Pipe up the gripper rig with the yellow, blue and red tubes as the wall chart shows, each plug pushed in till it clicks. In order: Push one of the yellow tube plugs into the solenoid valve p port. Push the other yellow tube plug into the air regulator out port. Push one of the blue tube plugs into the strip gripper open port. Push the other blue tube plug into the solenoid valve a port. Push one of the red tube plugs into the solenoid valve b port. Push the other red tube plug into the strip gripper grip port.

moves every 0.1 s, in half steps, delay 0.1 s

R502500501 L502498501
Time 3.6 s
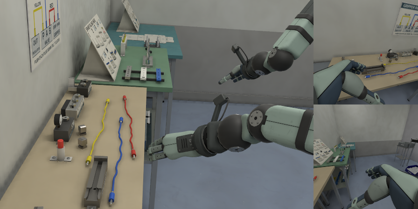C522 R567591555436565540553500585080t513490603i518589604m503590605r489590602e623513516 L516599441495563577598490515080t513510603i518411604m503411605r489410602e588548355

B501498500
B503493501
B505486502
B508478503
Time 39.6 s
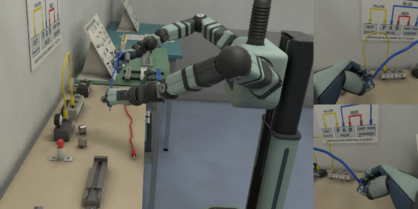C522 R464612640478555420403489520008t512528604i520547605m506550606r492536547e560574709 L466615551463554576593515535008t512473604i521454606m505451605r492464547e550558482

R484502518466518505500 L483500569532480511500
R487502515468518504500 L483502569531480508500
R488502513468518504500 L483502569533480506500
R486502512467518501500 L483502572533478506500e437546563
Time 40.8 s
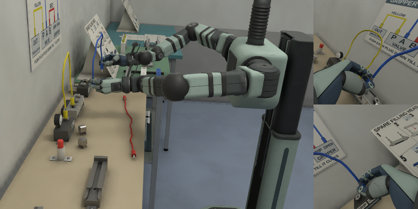C522 R442612652433514427426502568008t512528604i520547605m506550606r492536547e547581702 L443615590415514551551500586008t512473604i521454606m505450605r492464547e520592524

R440496491500524500500 L442496505502472501500
R449498493500514500500 L450494501500484500500
R462498495500506500500 L461496499500494500500
R480496498 L480496498
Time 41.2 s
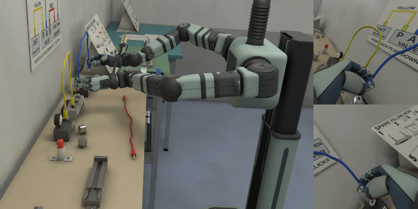C522 R430612651424514437436502577008t512528604i520547605m506550606r492536547e540581695 L431615591408514536536499593008t512473604i521454606m505450605r492464547e519596535

hold
hold
hold
hold
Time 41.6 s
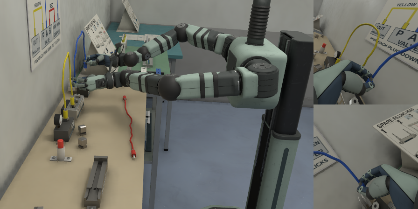C522 R427612651423514437437502578008t512528604i520547605m506550606r492536547e538581693 L429615591408514535536499593008t512473604i521454606m505450605r492464547e519596537

hold
R504498495 L504498495
L503496492
hold
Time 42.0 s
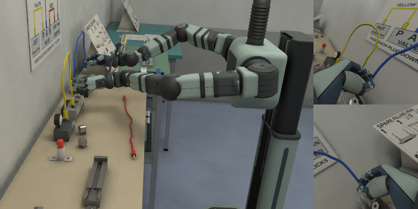C522 R427612651423514437437502578008t512528604i520547605m506550606r492536547e538581693 L429615591408514536536499593008t512473604i521454606m505450605r492464547e519596537

L502498497
hold
hold
R502510497 L503510500500500497500
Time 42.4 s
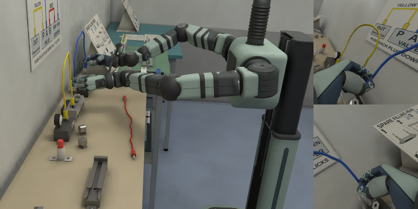C522 R427612651423514437437502578008t512528604i520547605m506550606r492536547e538581693 L429615590408514536536499593008t512473604i521454606m505450605r492464547e519596536

R501522496503500500500e491520491 L503522500498500496500
R501532496 L503530500499500494500
R500534497 L503532500499500494500
R501528498 L504528498
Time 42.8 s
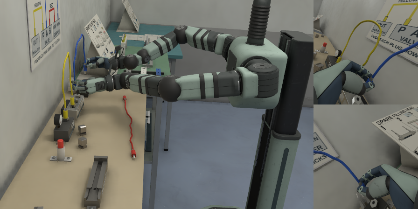C522 R427618650424515437437502578008t512528604i520547605m506550606r492536547e536585692 L429620591408517535536499593008t512473604i521454606m505450605r492464547e520598538

R502522497 L504522498
R504516498 L504516498
R504512498 L503514500
R504506498
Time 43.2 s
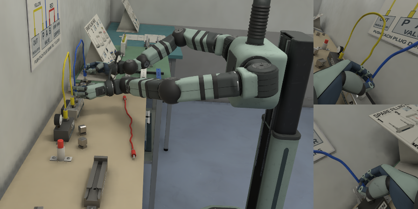C522 R427622650424515437437502578008t512528604i520547605m506550606r492536547e536587691 L429624591408518535536499593008t512473604i521454606m505450605r492464547e520599538

hold
hold
hold
hold
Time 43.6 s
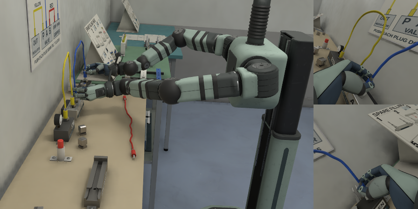C522 R427623650423515437437502578008t512528604i520547605m506550606r492536547e535587691 L429625591408518535536499593008t512473604i521454606m505450605r492464547e520600539

hold
R501506498500500497500t502521492i498490496r500501500 L502506497501500498500t503479492i497512495
R501512498 L502514497
R501520498m498489495 L501520498501500498500m500510496
R501528498502500497500t502522491 L500526500500500497500t502478492
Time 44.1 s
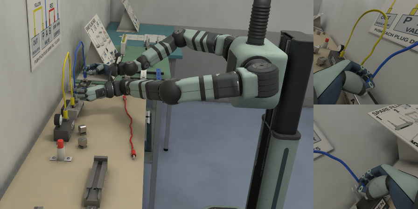C522 R427624650424515437437503578008t513528604i521547605m506550606r492536547e535587691 L429626590408518535536498593008t513472604i521454606m505451605r492464547e520600539

R500534497 L499530502
R501536496502500494500m500488494 L500534503498500496500
R501536496 L499534502
hold
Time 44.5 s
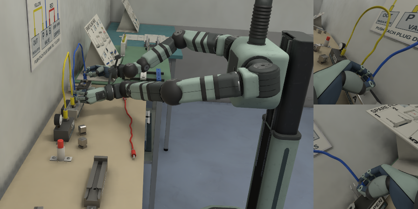C522 R427626650423515438437502578008t515529604i522548605m505551606r492536547e534589689 L429629591408519535535498594007t515472604i522453606m506450605r492464547e521602541

R500514497 L500514500
R500504497501498498500 L500504500500502497500
R500494497 L498496499500502500500
R501490498500500500500 L501490498
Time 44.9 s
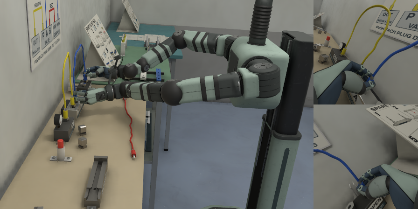C522 R427627650424516437437503578007t515529604i522548605m507551606r492536547e534589689 L429629591408519535535498594007t515472605i522453606m506450605r492464547e521602541

L501492498
R502496497 L501496498
L501498498
hold
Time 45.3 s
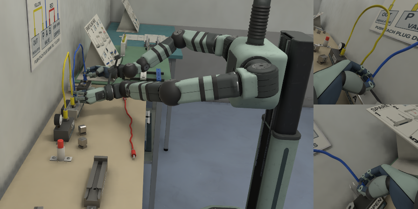C522 R427627650424516437437503578007t514529604i521547605m506550605r492536547e535588690 L429629591408519535536498593007t514472605i521453606m505450605r492464547e521601540

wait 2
Rt501521492m498489495 Li496513495
Rt501515494i498494497m499492496r500499501 Lt501484494i497508497m499507497r500500502
Rt500503498i499502499m499500498r500499504 Lt500496498i499498499m500500499r500502505
Rt499495500i499507500m500505500r500497506 Lt499504500i500492499m500495500r500503506
Rt499494500i500508500r500498506 Lt499505500i501491499m500494500r500501507
Rt499494501i499507501m500504501r500499504 Lt499505500i500492499m500494500
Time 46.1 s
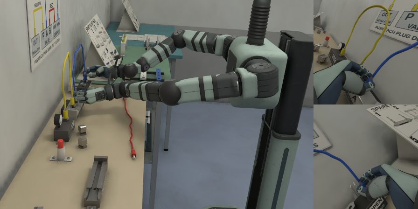C522 R427626650424516437437503578014t513526604i520552605m505554605r492534552e535588690 L429629591408519536536498593013t513474604i520449605m505448605r492467552e521601540

Rt500497500i500503500m500502500r500500503 Lt500503500i499497500
Lt500501500m500495501
R504498501i500499500 L505498494
R517496510t500501500 L521494488t500499500m501496501
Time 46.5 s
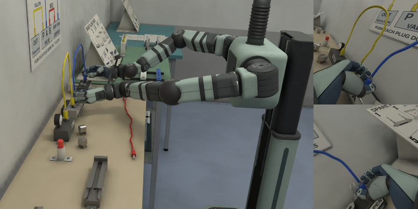C522 R427626650424516437437503578021t513522604i520556605m505556605r492534556e535588690 L429629591408519536536498593021t513478604i520444605m505445604r492466556e521601540

R533490519m500499500 L540488482
R545482513500498500500 L562476483500502500500
R548476502500496500500t500497500i500503500m500502500 L573466484502508501500t500503500i500498500m500499500
R547476497500488500500t500494500i500506500m500506500 L573466474502520501500t500506500i500495500m499497500
